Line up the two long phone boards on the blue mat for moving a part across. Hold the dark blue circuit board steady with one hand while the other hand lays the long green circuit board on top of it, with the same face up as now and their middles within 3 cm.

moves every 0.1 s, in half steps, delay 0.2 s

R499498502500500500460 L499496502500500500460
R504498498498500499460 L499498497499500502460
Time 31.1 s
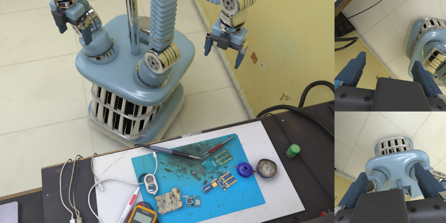C558 R431685436500600500413500550094e407656507 L550685414500600500413500550094e504655473

R508500491496500495460 L500502488496502502460
R520502477492500490460 L501506472495504504474
R530506462488502482466 L501510455493508507500
R542508446484502477500 L501514436489510510500
R549510436480502472500 L501518422485512512500
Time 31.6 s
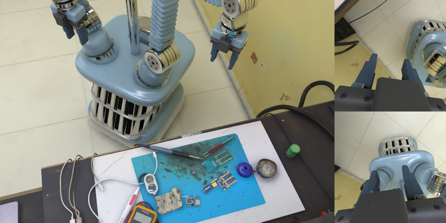C558 R434686432507600495414508550033e407656505 L550687408497600497415499553051e507655470

R555510431478502469500 L502522413485514512500
R555510431478502469500 L503524408484514513500
R555508431478502469500 L502522406484514513500
R556508429478502469500 L504522407483514515500
R556508429477502466500 L501522407483514515500
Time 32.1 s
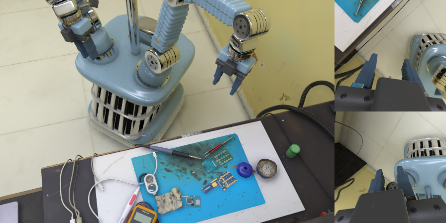C558 R448690414531593478420537548028e408657501 L551693386485598487422497562051e519657460

R553508430476502467500 L501522407483514515500
R553506430476502467500 L501520407484514513500
R553506430478504469500 L504522407484514513500
R555506431478504469500 L503522408481514514500
R555506431478502469500 L501520407481514514500
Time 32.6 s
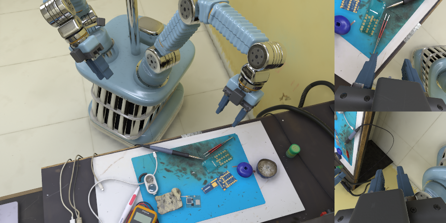C558 R462692396553575462436566539028e408659495 L552700362470593477431496572051e532664444

R554504433476502467500 L501520407483514515500
R552504431476502467500 L503520408484514513500
R548504438479502470500 L503518418485512512500
R542502444482502473500e499520451 L501514429486510510500
R530500458485502478500e499518461 L500510450489508510500
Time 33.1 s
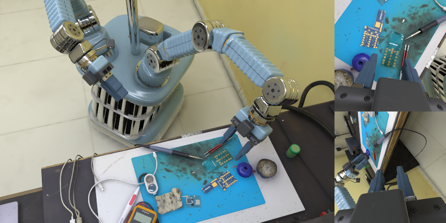C558 R475694378569551449456586526028e408662484 L552706339456585470441498580051e542677425

R520500473488502485500 L499504468491506506500
R510498488 L500500486
R505496496 L501498496
R502496501
hold
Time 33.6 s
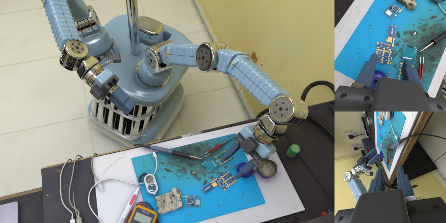C558 R480695371573539444466592520028e407665479 L552708331451581467444500583051e544686417

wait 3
R499496504 L498492503
R498494506 L499490504
R499494504498500499500
hold
R499496502
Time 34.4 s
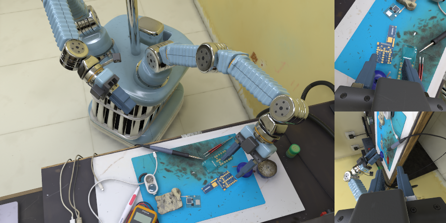C558 R480695372574538444467592519028e407665479 L552707331451581467444500583051e544686417

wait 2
L494502494
L488506485
L482516473
L479520470
L485524476
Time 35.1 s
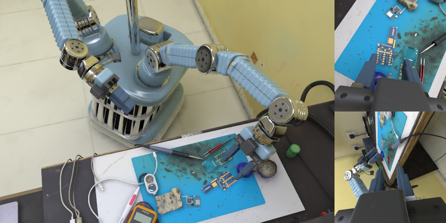C558 R480695372574538444467592519028e407665479 L551708329451581467444500583051e544688414

L490522489
L498516499
L499508504
L501502503
L498498503
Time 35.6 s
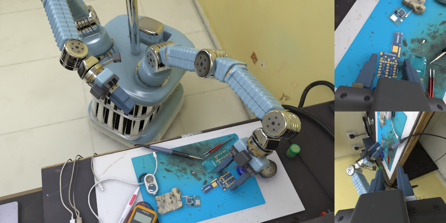C558 R480695372574538444467592519028e407665479 L549714324451581467444500583051e544688413

L499498502
hold
hold
L499498502502500501485
hold
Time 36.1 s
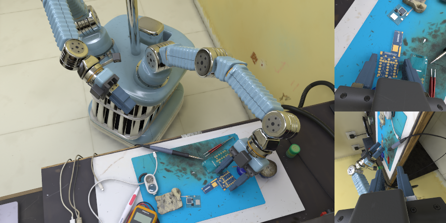C558 R480695372574538444467592519028e407665479 L549715324451581467444500583051e544688414

L499498502500500500500
L498498503
hold
L498498503500500500492
hold
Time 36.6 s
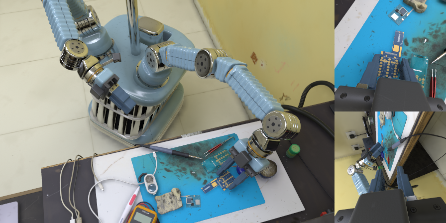C558 R480695372574538444467592519028e407665479 L549715324451581467444500583042e544689413

hold
R505496496498500496500 L498494503
R512498486496500492500 L498488503
R521500471492500487500 L496478507
R532498459486500481500 L492468509
R540498447483502475500 L482454520500504500500
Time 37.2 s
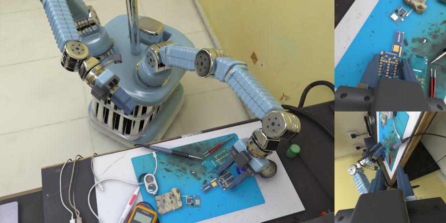C558 R482695369575535443470594518028e406667475 L548714324451581467444500583041e543689413

R544498440481502471500 L469444532500508500500
R547498440482502473500 L453434546500510500500
R546496441482502476500 L440430559500512500500
R547496447488502482500 L430438566502514501500
R546498451492502487500 L428452570502516501500
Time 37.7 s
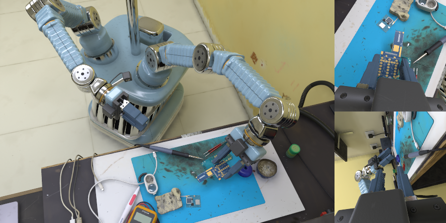C558 R493695355579511440490599504028e402684455 L541702331450581470448500586041e539680420

R547496461 L428470570501516503500
R540496469 L436486565502516501500
R529494481 L451494549500512500500
R519496489 L467496531500508500500
R509496497 L482496517
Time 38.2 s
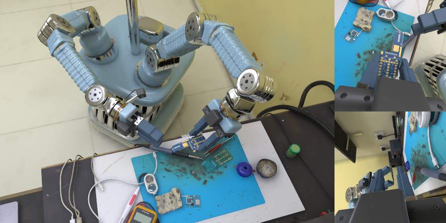C558 R503696344579502439497600499028e414692447 L524694347446581477460499591041e533667436

L493496507
R499496502
hold
hold
R499496502500500500472
hold
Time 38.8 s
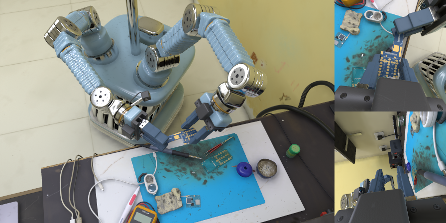C558 R505695343579502439497600499028e416693447 L521694350445581478462499592041e532666438

hold
hold
hold
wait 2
L501496503500500500510
L501496503500500500508
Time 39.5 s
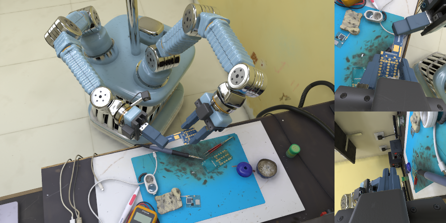C558 R505695343579502439497600499002e416693447 L521694350445581478462499592041e532666438

hold
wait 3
L498492503
L499490502
L507486500500498500500
L519484496500496500500
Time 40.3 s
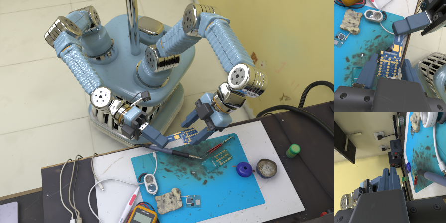C558 R505695343579502439497600499002e416693447 L521693350445581478462499592049e532666437

L537484491498492499500
L556490484498488499500
L571504480500484500500
L575522477500482500500e531526478
L569542478498484499500e528518490
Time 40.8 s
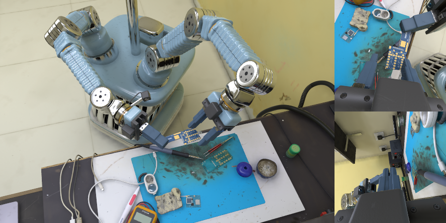C558 R505695343579502439497600499002e416693447 L530691347447581474456499590049e535670433

L561558483498486499500e521512497
L547566487498488499500
L535564490498492499500
L525546495498494499500
L516528498
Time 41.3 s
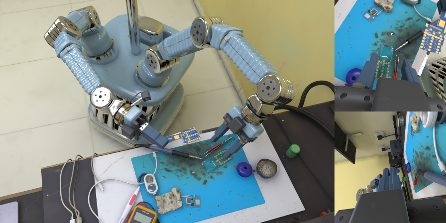C558 R505696343579502439497600499002e416693447 L545705342451581468445500584049e540672432

R498496503 L506510502500498500500
hold
L499496502
hold
hold
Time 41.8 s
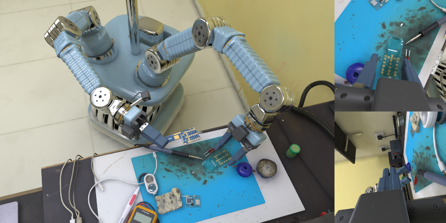C558 R505695343579502439497600499002e416693447 L548710341451581467443500582049e541673432

L499502502
L500508500
L502512501
L501510503
L499508504
L498504503
L498504503
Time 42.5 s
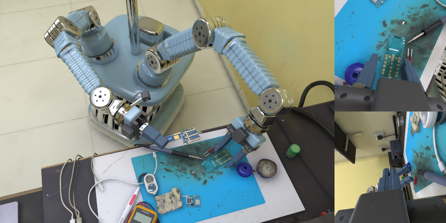C558 R505695343579502439497600499002e416693447 L549713341451581467443500582049e541673432

L499502502
hold
hold
hold
hold
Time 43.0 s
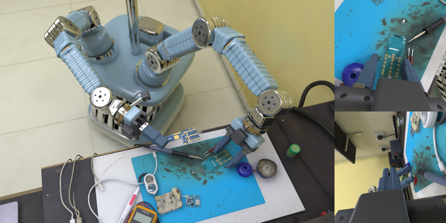C558 R505695343579502439497600499002e416693447 L548715341451581467443500582049e541672432

L501498503500500500484
hold
hold
L498498503
hold
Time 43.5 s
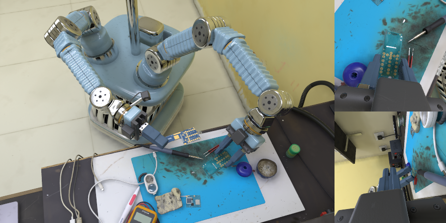C558 R505695343579502439497600499002e416693447 L549715341451581466443500582039e541673432

L498498503500500500492
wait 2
L499494502
L498490503
L498480503
L495468504
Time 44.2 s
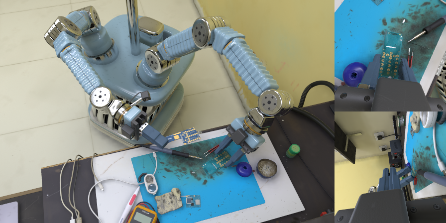C558 R505695343579502439497600499002e416693447 L549714341451581467443500582039e541673432

L489452505498502499500
L482438510500506500500
L471420515500512500500
L461414520499516502500
L447420525499518502500
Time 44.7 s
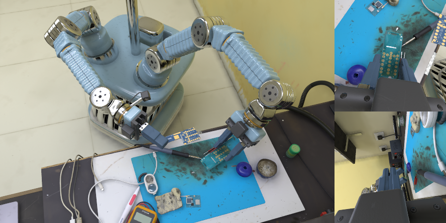C558 R505695343579502439497600499002e416693447 L545702342450581469447500585039e540672431

L437434530499522502500
L431456532499524502500
L433474533501526503500
L446488527502520501500
L466494519500514500500
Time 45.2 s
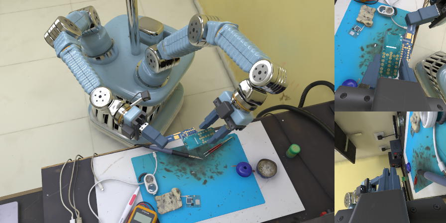C558 R505695343579502439497600499002e416693447 L530689349444580478463500593039e536670432

L482498510
hold
L498496503
hold
hold
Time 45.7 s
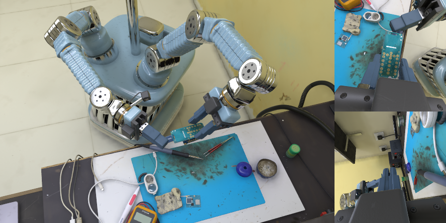C558 R505695343579502439497600499002e416693447 L525688351443580482469500595039e535669433

L499504502
L498512503
L498518503
L496516502497498501500
L497512501
L496504502500500500500
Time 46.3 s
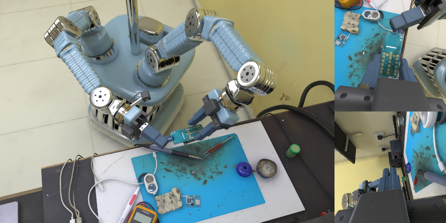C558 R505695343579502439497600499002e416693447 L525692351443580481469500595039e534668436

L499500502
L499498502
hold
hold
L499496502500500500510
L499496502500500500504
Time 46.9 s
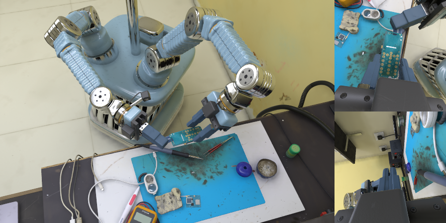C558 R505695343579502439497600499002e416693447 L525693351443580481469500595039e534667436

hold
hold
hold
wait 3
L488496500498494499505
L479498498500488500500
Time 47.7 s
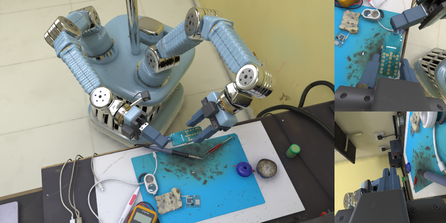C558 R505695343579502439497600499002e416693447 L524693351443580481469500595043e534668436

L478500497500488500500
L487502498500492500500
L493500500
hold
hold
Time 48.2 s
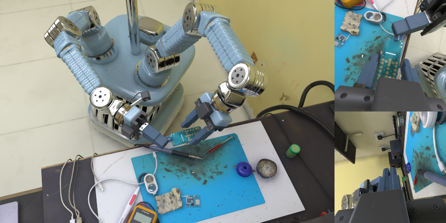C558 R505695343579502439497600499002e416693447 L521694350445580477462500592048e532665439

hold
L500498500499500502460
L500498500499500502460
L502498501500500500460
L501496503500500500490
L499496502500500500490
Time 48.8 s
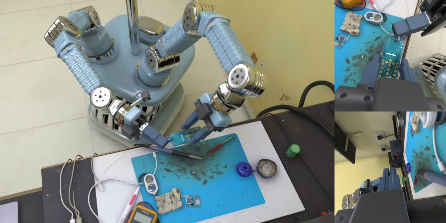C558 R505696343579502439497600499002e416693447 L521694350444580477462500592041e532666439

R498496503498500499500 L499496502500500500490
hold
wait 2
R499496504500500500526
hold
hold
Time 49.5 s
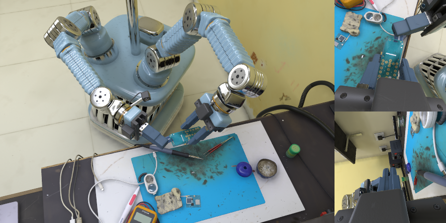C558 R505696343579502438497600499002e415693447 L521694350444580477462500593041e532666438

hold
hold
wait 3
R493496507 L504496498500498500500
R487496513 L512496489500496500500
R473496523 L524502478500494500500
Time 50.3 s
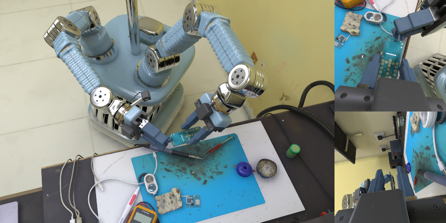C558 R505696343579502438497600499028e415693447 L521694350444580477462500592041e532666438

R462496532 L536508466498492499500
R449496541 L547518454498488499500
R447496544e425492520 L553528444499486497500
R448496543e431494522 L558538440501486498500
R456496541e441496521 L558542440500484500500
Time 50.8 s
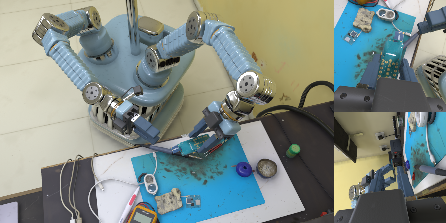C558 R496695350578502438497600499028e399691450 L529697341446580473455500589041e537672429

R467498531e457498515 L556544444498486499500
R481498521e475498510 L550542449498486499500
R490498512 L540540461499490497500
L528536473499492497500
L514524485498496499500
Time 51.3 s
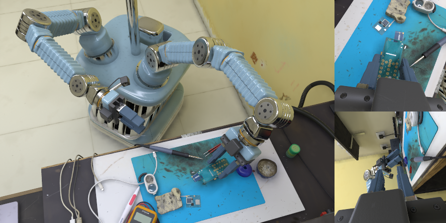C558 R488695357579502438497600499028e389690454 L543709327450580467445500584041e542685415

L507518493
L503508499
hold
L501498503
hold
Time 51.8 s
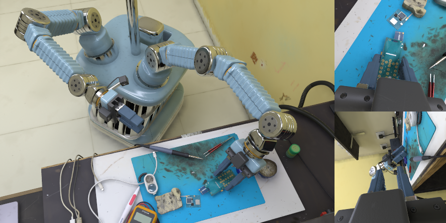C558 R487695357579502438497600499028e389690454 L546715323452581466443501582041e543687414

L499496502
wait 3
R501496503500500500530 L501496503500500500517
hold
hold
L498496503
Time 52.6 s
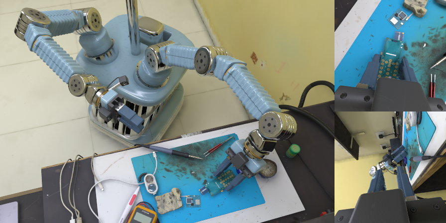C558 R488695357579502438497600499042e389690454 L547715323452581466443501582055e543687414

hold
hold
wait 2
L499492502
L498490503
L499482509
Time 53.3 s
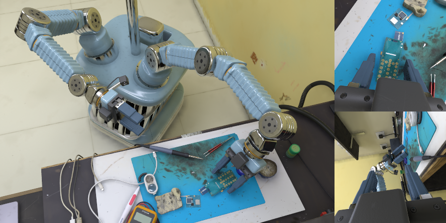C558 R488695357579502438497600499058e389690454 L547714323452581466443501582058e543687414

L499472516
L499460528
L499452538
L500450548
L500452548
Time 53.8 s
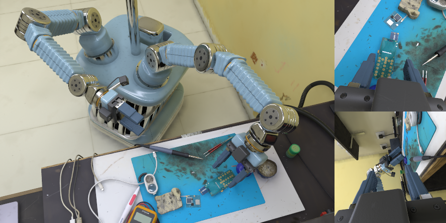C558 R488695357579502438497600499058e389690454 L546707328452581466443501582058e542683417

L499462538
L498474525
L500488514
hold
hold
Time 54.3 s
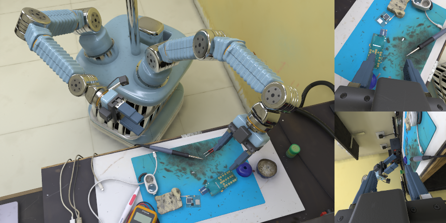C558 R488695357579502438497600499058e389690454 L546700335452581466443501582058e541678424

L499496502
hold
hold
hold
hold
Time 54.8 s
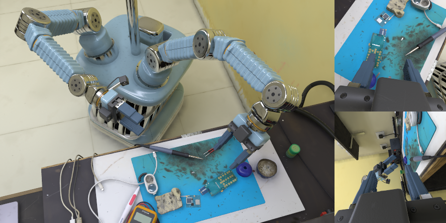C558 R488695357579502438497600499058e389690454 L547700335452581466443500582058e541678424

hold
hold
hold
hold
hold
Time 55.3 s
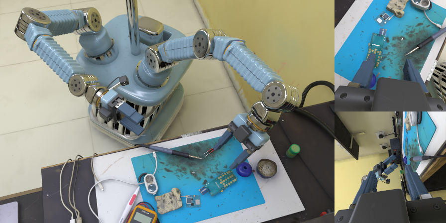C558 R488695357579502438497600499058e389690454 L547700335452581466443500582058e541678424

done
